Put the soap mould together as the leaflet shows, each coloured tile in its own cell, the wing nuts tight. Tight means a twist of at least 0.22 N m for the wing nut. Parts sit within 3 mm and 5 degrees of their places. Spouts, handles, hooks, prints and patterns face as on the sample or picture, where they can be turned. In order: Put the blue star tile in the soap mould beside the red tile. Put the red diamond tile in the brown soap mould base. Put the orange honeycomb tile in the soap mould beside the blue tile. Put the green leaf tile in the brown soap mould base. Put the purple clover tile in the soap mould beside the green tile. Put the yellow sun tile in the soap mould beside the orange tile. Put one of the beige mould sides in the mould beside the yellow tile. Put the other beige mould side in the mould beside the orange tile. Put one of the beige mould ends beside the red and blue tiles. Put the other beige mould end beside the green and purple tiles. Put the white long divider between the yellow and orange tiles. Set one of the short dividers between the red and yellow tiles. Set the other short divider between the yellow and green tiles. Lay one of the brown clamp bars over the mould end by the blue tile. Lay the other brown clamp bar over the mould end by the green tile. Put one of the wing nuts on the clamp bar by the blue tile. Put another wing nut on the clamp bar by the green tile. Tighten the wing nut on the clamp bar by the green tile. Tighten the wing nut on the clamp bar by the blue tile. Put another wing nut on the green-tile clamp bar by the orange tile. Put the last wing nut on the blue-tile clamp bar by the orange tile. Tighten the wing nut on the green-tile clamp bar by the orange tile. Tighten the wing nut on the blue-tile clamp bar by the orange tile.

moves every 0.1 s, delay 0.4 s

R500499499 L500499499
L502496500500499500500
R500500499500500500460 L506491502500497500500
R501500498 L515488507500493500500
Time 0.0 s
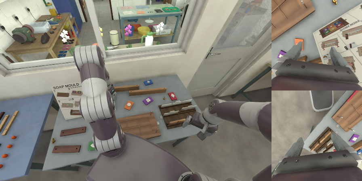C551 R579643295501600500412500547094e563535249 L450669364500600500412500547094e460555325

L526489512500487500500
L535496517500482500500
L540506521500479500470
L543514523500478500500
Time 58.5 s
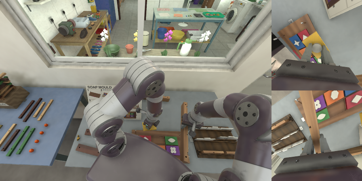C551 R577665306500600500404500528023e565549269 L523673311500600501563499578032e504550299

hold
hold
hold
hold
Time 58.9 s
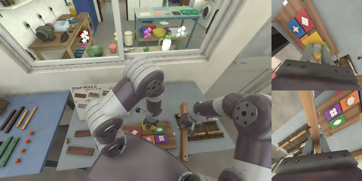C551 R577665307500600500404500528023e565549271 L522673312500600501563499578032e504550301

hold
hold
hold
R499502500 L499507500
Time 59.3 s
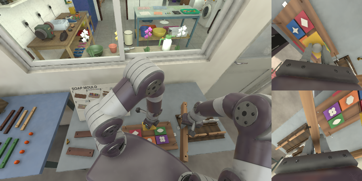C551 R578665306500600500404500528023e567549268 L523673311501600501563499578032e506550298

R499506499 L499516499
R499511498 L499530498
R499515499 L499540498
R499513499 L499544499
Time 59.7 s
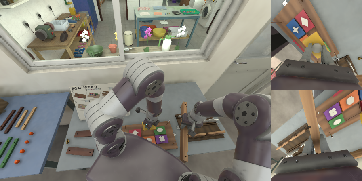C551 R578665306500600500404500528023e567549269 L523673311501600501563499578032e506550299

R499509499 L499541499
L498529498
L498516498
L499506499e483510487
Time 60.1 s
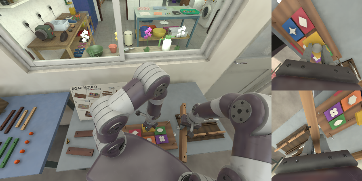C551 R577670306500600500404500528023e568552273 L523687311500600500563500578032e515563305

Le480506486
Le478504486
Le478504485
Le478504485
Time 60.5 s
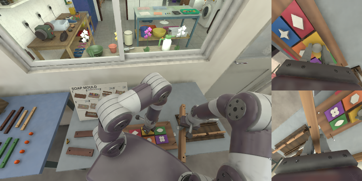C551 R577672306500600500404500528023e568553274 L523699310501600501563499578032e518572307

Le479504485
hold
hold
L499500499
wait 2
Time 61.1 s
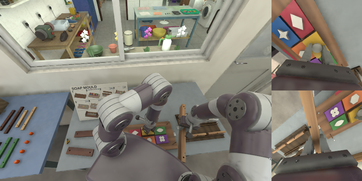C551 R577672306500600500404500528023e568553274 L523698311501600501563499578032e518572307

hold
hold
hold
hold
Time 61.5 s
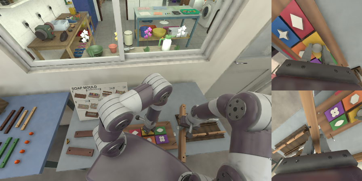C551 R577672306500600500404500528023e568553274 L523699311501600501563499578032e519572307

L500501499
L500502499
L500504498
L499506498
L499507498
L500506499
L500504499
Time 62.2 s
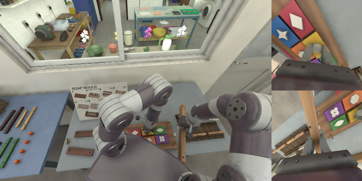C551 R577672306500600500404500528023e568553274 L523700310501600501563499578032e519573307

L499502499
hold
hold
hold
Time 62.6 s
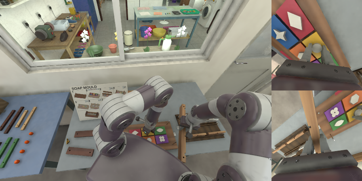C551 R577672306500600500404500528023e568553274 L523703310500600501563499578032e520576308

L499499499500500501515
hold
hold
hold
L499496500
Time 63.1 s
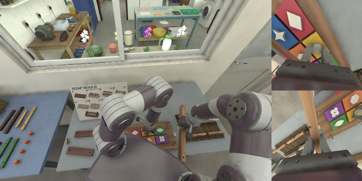C551 R577672306500600500404500528023e568553274 L523703310500600501563499578038e521576308

L500491501
L501482506
Re500500501 L503474514499499499500e483477502
L503472525e476478507
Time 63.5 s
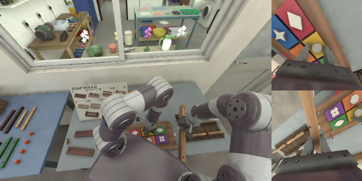C551 R577672306500600500404500528023e568553274 L523702310500600501563500578047e521576308

L503477538499498500500
L501484547500497501494
L499489551500496501500
R496499501500503500500 L496492552501496500500
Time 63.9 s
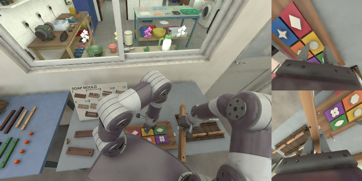C551 R577672306500600500404500528023e568553274 L524693316501600500562500578047e514567309

R489498502500507500500 L494493553501496500500
R476496505500514499500 L493493552501496500500
R462495509500522500500 L492493553501496500500
R453495513500528500500 L491494553501495500500
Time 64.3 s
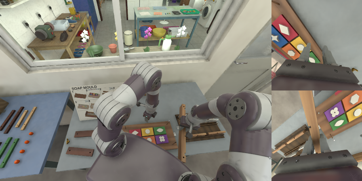C551 R576672306500600500405500531023e567553274 L523688339500600499558500582041e508565318

R448495515500530500500 L491494553501495500500
R446495515501531501500 L492495553501494501500
R446495515501532501500 L491495553501492501500
R446497514501532501500 L489497552502489500500
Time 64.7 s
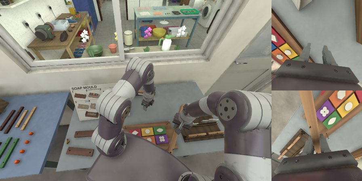C551 R563671310501600500417501556023e560552276 L521685358500600499553500585041e503568328

R446499514500532501500 L486499551502486500500
R450503514500529501500 L481504547502482500500
R457509512501525501500 L475509543501476500500
R469512508501518501500 L472514535501475500500
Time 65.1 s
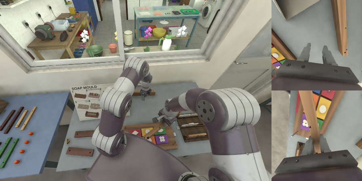C551 R541670316501600500451500587023e548554278 L517684380500600500543500590041e499574337

R483511504501510501500 L470518525501477500500
R493507501500504501500 L476517515501483500500
L485513506501490500500
L493507502501495501500
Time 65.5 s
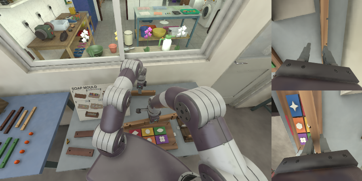C551 R524673320501600500485500599023e538559281 L507687397500600500515500599041e493585346

R501498498501500500500
hold
hold
hold
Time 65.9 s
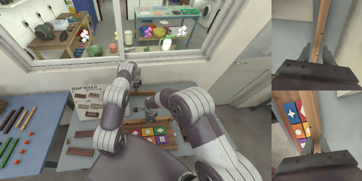C551 R522676321500600500489500599023e537561283 L500693402500600501498499600041e489590349

hold
hold
R501498499 L501498498
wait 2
R501499499 L501499498
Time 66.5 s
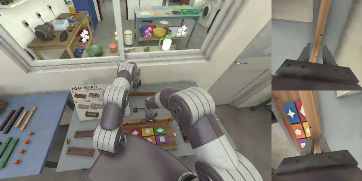C551 R522676321500600501489499599023e537561283 L500693402500600501497499600041e489591349

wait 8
R501499498 L501502499
R501501498500501500500 L502505499500501499500
R501502498 L503509499
R500504498 L503512499
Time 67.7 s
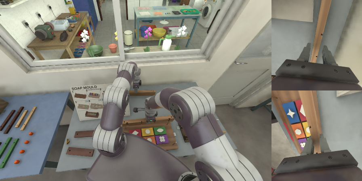C551 R522676321500600501489499599023e537561283 L500693402500600501497499600041e489591349

R500504498 L502514499
R501504498 L501512499
R501502498500500499500 L500509499
R501501498 L500505499
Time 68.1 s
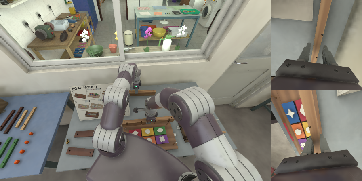C551 R522677321500600500490500599023e537562283 L501697402501600500498500600041e489594350

L500502498
hold
hold
L501498498500500500460
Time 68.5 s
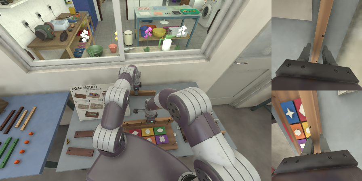C551 R522679321501600500490500599023e536563284 L501701402501600501498499600041e490598351

L500499499500500500460
L500499499501500500477
hold
hold
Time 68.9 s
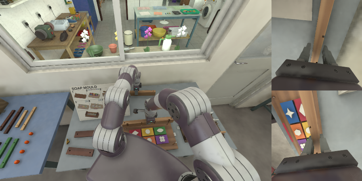C551 R522679321501600500489500599023e536563284 L501701402501600501498499600023e490598351

hold
R500502499
R500505499
R500511499
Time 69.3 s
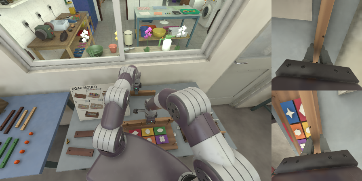C551 R522679321501600500489500599023e536563284 L501701402501600501498499600023e490597351

R500515499
R500518499 L500499499500500500500
R501519498
R501519499
R501518499
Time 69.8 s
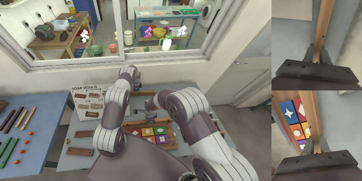C551 R522683321501600500489500599023e535566287 L501701402501600501498499600023e490597351

R500516499
R500513499
R500508499
R501503499
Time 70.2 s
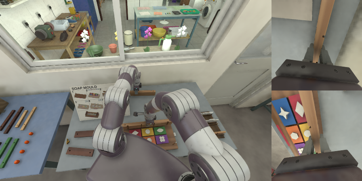C551 R522691321501600500489500599024e534573290 L501701402501600501498499600023e490598351

R501500499
R500499499
hold
hold
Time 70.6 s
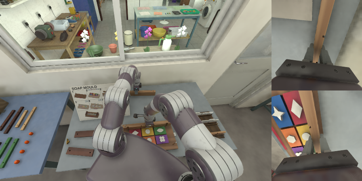C551 R522697321500600500489500599024e533576292 L501701402501600501498499600023e490598351

R500500499500500500516
hold
hold
hold
R501498498 L501498499
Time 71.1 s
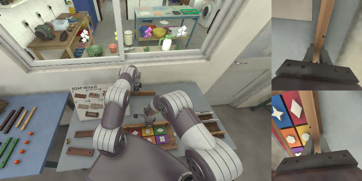C551 R522697321501600500489500599039e533576292 L501701402501600501498499600023e490598351

R501494498 L504493499
R502488498501499500500 L509487498500501500500
R508481497500494500500 L521480497500503500500
R517476494500487500500 L534475496500504500500
R530478491500478500500 L546476494500505501500
R540484490500470500500 L552480492500507500500
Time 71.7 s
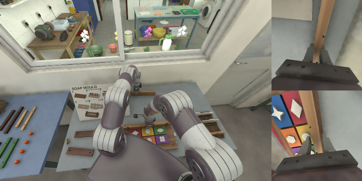C551 R522695321501600500489500599039e534574291 L502700402501600501498499600023e491596350

R545491489499466500500 L550482487500509500500
R546496488499464500490 L544482479500510500500
R546499487500464500500 L534478468500511500500
R547500487500463499500 L524475458499513499500
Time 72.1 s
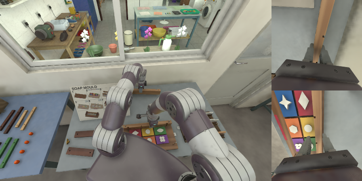C551 R531687319500600501466499594039e542566287 L517692400500600501505499600023e500593347

R547500487500463499500 L516473452499514499500
R547501487500463499500 L511474449499514500500
R548501488500463499500 L509475450500513500500
R549501488500463499500 L508476453499513500500
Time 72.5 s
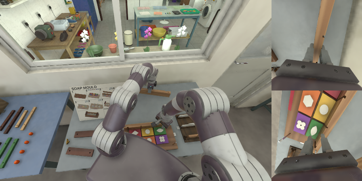C552 R550685314499600501424499565030e554563286 L533684390500600501520499598023e508583339

R548501488500464499500 L506481465499510501500
R547501488500463499500 L503488476499506501500
R547501489500463499500 L501494488499503500500
R547501489500463499500
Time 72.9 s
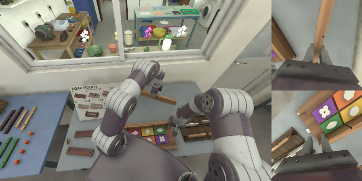C551 R570686310500600501402499517030e567563285 L539674371501600501539499592023e509568327

R548501489500463499500
R547501489500463499500
R546501488500464499500
R542500489500467499500
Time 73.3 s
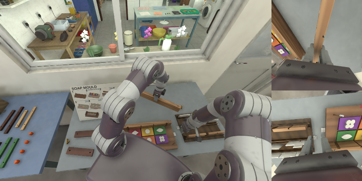C551 R589686306499600501406500466030e580564282 L541670363500600500546500589023e509565323

R532500492500475499500
R522500495500483498500
R510500497500492499500
hold
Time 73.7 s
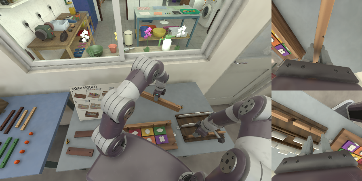C551 R609687302499600501435500424029e592566277 L540670363500600500546500589023e509565323

R500499499
R499499499500500499500
hold
hold
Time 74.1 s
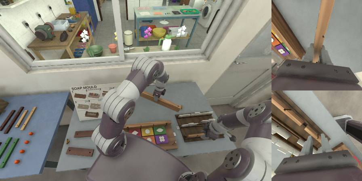C551 R616687300500600501453500412029e595567276 L540670363500600500546500589023e509565323

hold
hold
R499499500
L498498499
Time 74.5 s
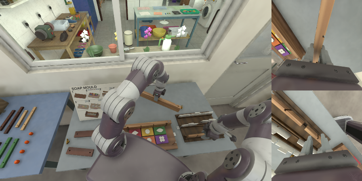C551 R617687300501600500453501412029e595567276 L540670363500600500546500589023e509565323

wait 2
L499499500
hold
B499498502
L499498499 B497491508
R499499499 B495481518
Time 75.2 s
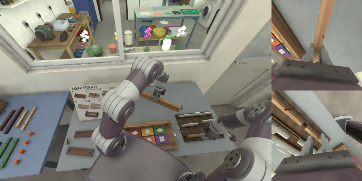C551 R617687300501600500453501412029e595567276 L540670363500600500546500589023e509565323

B492470528
B489461537
B487453544
B486445552
